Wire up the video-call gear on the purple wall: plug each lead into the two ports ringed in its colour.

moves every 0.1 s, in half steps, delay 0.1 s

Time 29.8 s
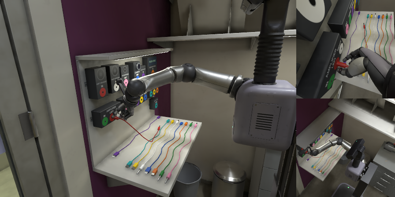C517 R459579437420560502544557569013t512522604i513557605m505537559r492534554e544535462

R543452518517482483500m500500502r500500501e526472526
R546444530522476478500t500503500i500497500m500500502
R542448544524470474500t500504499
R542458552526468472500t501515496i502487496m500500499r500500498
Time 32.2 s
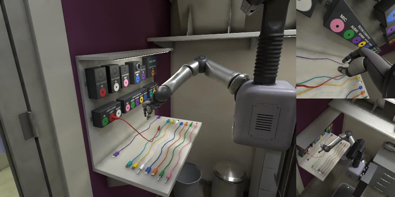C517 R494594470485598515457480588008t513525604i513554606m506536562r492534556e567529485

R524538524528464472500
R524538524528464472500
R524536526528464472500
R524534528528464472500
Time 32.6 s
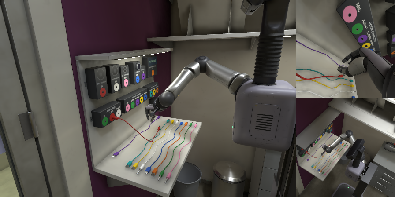C517 R498600474495596527438475575008t513525604i513554606m506536562r492534556e569529486

R524532530531466470500
R523530532531466470500
R523528532531468470500e506500504
R523528534531468470500
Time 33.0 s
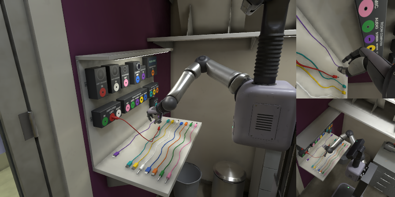C517 R501605480502591542422475558008t513525604i513554606m506536562r492534556e569529487

R523528536531468470500
R521528538531468470500
R521530538531468470500
R519532538531468470500
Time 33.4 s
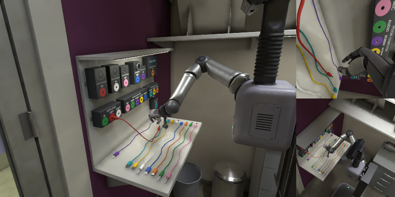C517 R505609486507582557410481540008t513525604i513554606m506536562r492534556e570529487

R519536540531468470500
R517540540531470470500
R513542535528472472500
R509540531524476476500e486518499
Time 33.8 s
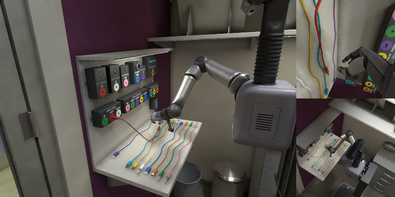C517 R508614493508571570403490521008t513525604i513554606m506536562r492534556e569529487

R504528518515482483500
R503516510
hold
hold
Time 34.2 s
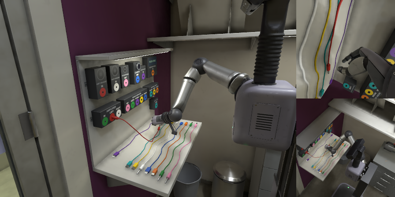C517 R509619497507562578401499510008t513525604i513554606m506536562r492534556e567531486

hold
R499516516
R499534532500502500500
R498548542
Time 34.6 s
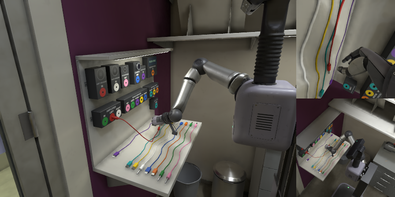C517 R509620498507562578400500509008t513525604i513554606m506536562r492534556e567532487

R499552540
R500546528
R501538514t500496501i500504500
R506526504t500493501i500507500
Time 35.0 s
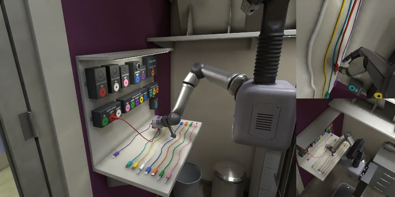C517 R509628504508562578401500510008t513525604i513554606m506536562r492534556e566537487

R508514499t500494500
R512504497
R512500495t500505500i500494500
R506494497t500507499i500494499r500500499
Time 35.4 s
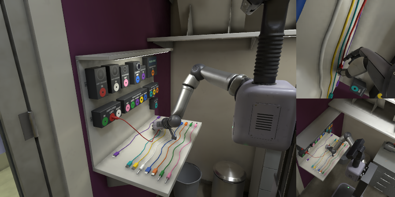C517 R510631504508562578401500510017t512519604i513560606m506536562r492534556e565539488

R498490498t500504500i500496500r500500499
R492486499t500503499i500497499
R490488499t501505499i501494499m500500498r500500499
R492500499t501500500i500498500m499500500r500500501
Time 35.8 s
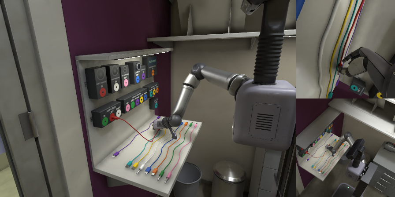C517 R509630505508562578401500510007t513525604i513553605m506536562r492534555e566538488

R496512500t500503499i500496499m500500499r500500499
R502516498t499499500i499501500m500500501r500500501e498516502
R508510497t499499501i499502501e500512502
Re504508504
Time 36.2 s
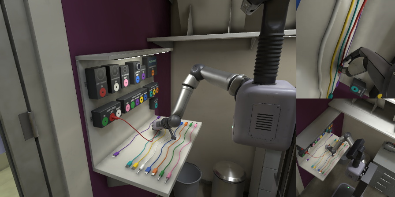C517 R509631505508562578401500510004t513527603i513551605m505536562r492534555e565539487

hold
Rt501497501
Rt501503501i501494500
Rt501504500i501493499
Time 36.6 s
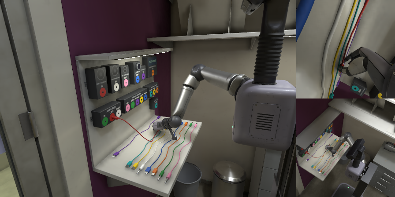C517 R510631504508562578401500510006t511527604i513554606m505536562r492534555e566540488

Rt501505500i501492499
Rt502506500i501493500
Rt502506500
Rt502506499i501496499
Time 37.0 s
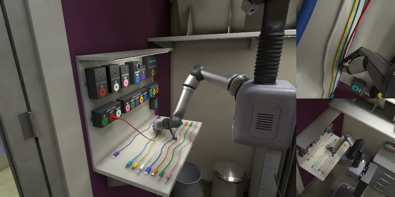C517 R510631504508562578401500510000t511530605i514546606m505536562r492534555e566540488

Rt503512496i502490496m500500498r500500498
Rt503513496i502488496m500500497
Rr500500497
R500492498m500500497
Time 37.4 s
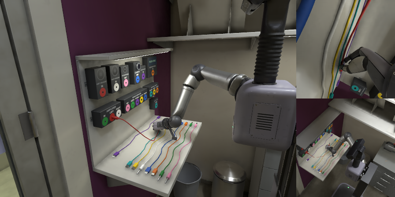C517 R510631504508562578401500510000t511532605i514546606m505536560r492534554e566540488

R500482498m500500497r500500498
R500468498r500500498
R500458498t502509497i500491497m500500497r500500498
R500464498t502508498i500493498r500500498
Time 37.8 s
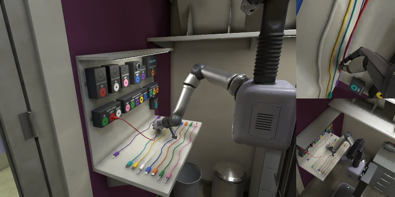C517 R510629505508562578401500510000t511531605i515545606m505536557r492534551e566538488

Rm500501499r500501499
R500490498m500501501
hold
hold
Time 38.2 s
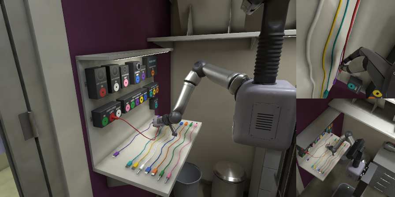C517 R510626505508562578401500510000t511531605i514545606m505537556r492535550e568535488

R497468488502498500500t502510497i501492497
R492438477502496502500t503511497i502491497e522462500
R485406461499488506500m500500499
R480390446497482512500r500501499
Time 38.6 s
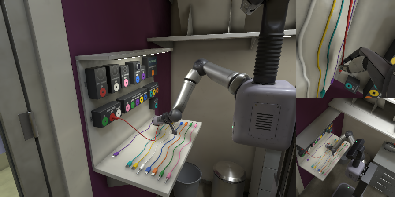C517 R509621503507561579400499509000t511531605i514545606m505537556r492535550e569533488

R472382429497472516500i501490497
R465382417496468518500m500500499e545438492
R458388404494462520500t502510497
R453398394492460519500
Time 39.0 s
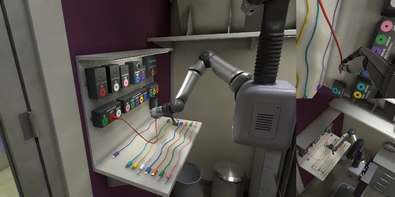C517 R505603493491563577400491495000t511531605i514545606m505537555r492536549e575523487

R450410385490458519500
R450420379489458517500e509470485
R449428371487456515500e503478488
R453432370483456515500e499482488
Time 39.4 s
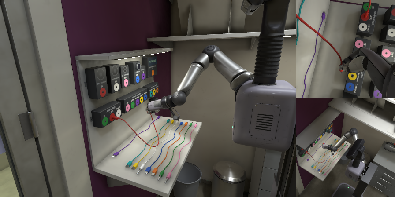C517 R496590475469565569405481475000t511531605i514545606m505537555r492536549e579516485

R457432368481456514500e497484488
R461432368481456514500e495486488
R467426369481456516500t502511497
R471422371480456518500
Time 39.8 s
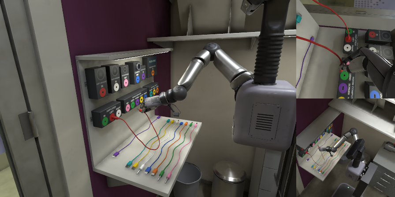C517 R488578453448568551416470454000t511531605i514545606m505537555r492536549e578513482

R475414373482458521500t502512496i501490496
R476410378484458523500
R476404382488460525500t503511497r500500499e489500493
R471402387490462527500i502490497
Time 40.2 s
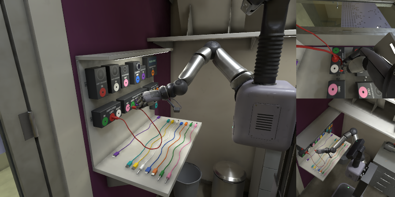C517 R485567436433566534430458442000t510532605i514546606m505537555r492536549e578511481

R465402395492464527500t503512496i502488496m500500499
R458406406494466526500i502489496
R446418429496472524500t503513496i502487496
R438434453498478520500t503512497i502489497
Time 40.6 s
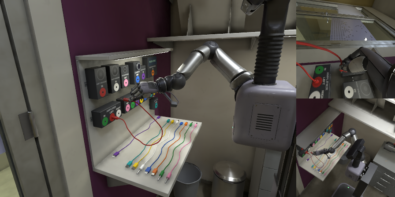C517 R479552419420557518448447433000t510532605i514545606m506537554r492536548e575511479

R450458476499486514500
R469478489t503511497i501490497
hold
R496496498500498502500m500500501
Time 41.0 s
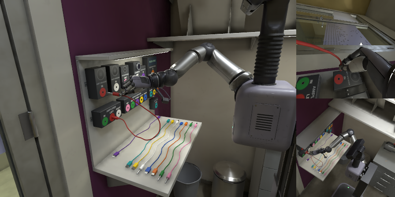C517 R471545415415551511457443430000t510531606i515544606m506537554r492536548e570513477

hold
hold
hold
hold
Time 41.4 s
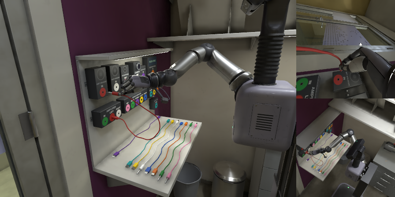C517 R471545415414550510458443429000t510531606i514544606m506537555r492536548e570514477

R493500507497506494500
R487500517495512490500
R480502524491516485500
R478502528491518483500
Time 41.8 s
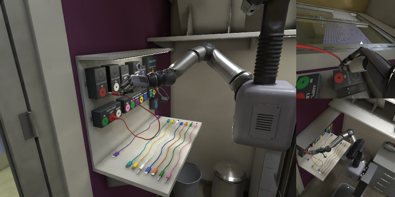C517 R470545417416553512454443432000t510531606i514544606m505537555r492536548e570513477

R476502524
R476500520
R479500510
R483500507500502498500
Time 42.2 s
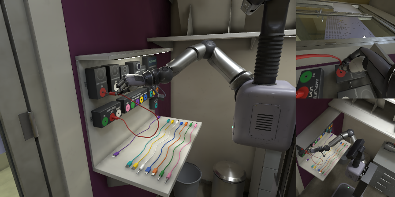C517 R466546421421559515446444437000t510531606i514544606m505537555r492536548e569510474

R488500503
R492498501
R492498501
R494498501
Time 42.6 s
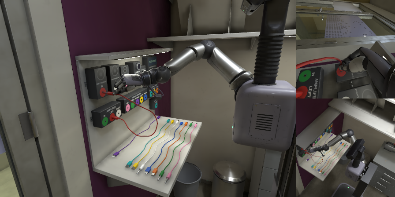C517 R464546422421559516445444437000t510531606i514544606m505537555r492536548e568510473

hold
hold
hold
R500500498
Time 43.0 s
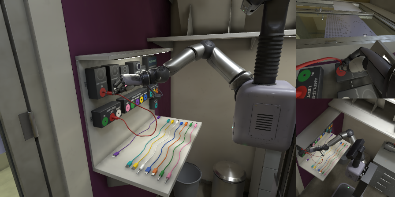C517 R464546422421559516445445437000t510531606i514544606m505537555r492536548e568510473

hold
hold
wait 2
R488498505t503514496i501489496e492510503
R475498512t504515495i502488495m500500499
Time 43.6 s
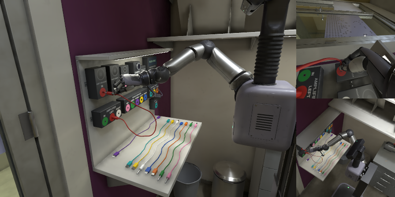C517 R464546422421559516445445437000t510531606i514544606m505537555r492536548e568510473

R462498517t504515495i502487495r500500499
R458498521m500500498
R452498524t504518494i502485494
R450500526t504520493i503484493
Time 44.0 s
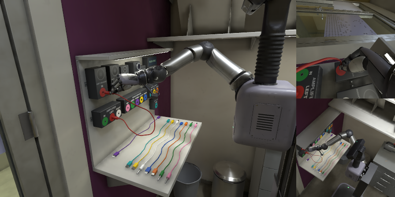C517 R460546423421560516446445437000t510531606i514544606m506537554r492536547e566512473

R452502526t504523491i503483492r500501500
Rt504526490i504482491
R472506518t504529488i504481490
Rt504530488i504480490
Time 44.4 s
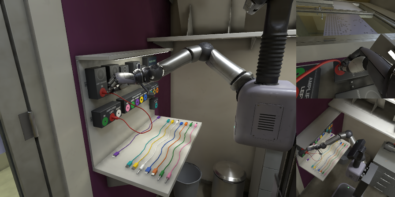C517 R457545425421560515446445437000t512528606i515540605m506537553r492536547e564513472

hold
Rt504531488
hold
Rt501525492i502488494
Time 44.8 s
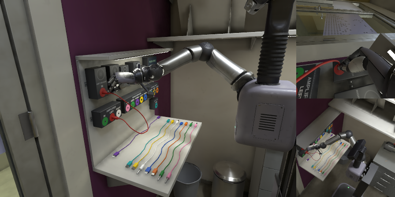C517 R457544425421559515446444437000t513528606i515538604m506537553r492537547e564513472

Rt500519495i501494497m500500502r500499501
Rt500518496i501494498m500500503r500498502
R477512510t500520495i501493497m500500504r500498503
R492514503
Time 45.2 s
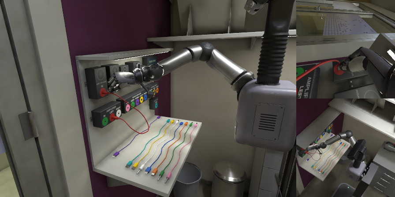C517 R457544425421559515446445437000t514527607i515539604m506537554r492536548e564513472

R500514496
R503514494t500512496i500499499m500499502r500500502
Rt500500498i499508501m500499504r500500504
Rt500493498i498513500m500500505r500499505
